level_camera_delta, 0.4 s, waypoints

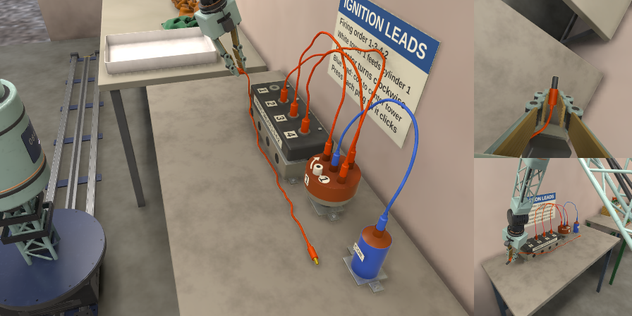R 4 603 1234, 32 94 15, 77 -35 54, 19. Camera 712, 0 64 77, 100 0 0

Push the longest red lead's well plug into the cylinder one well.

R511453462487476457481
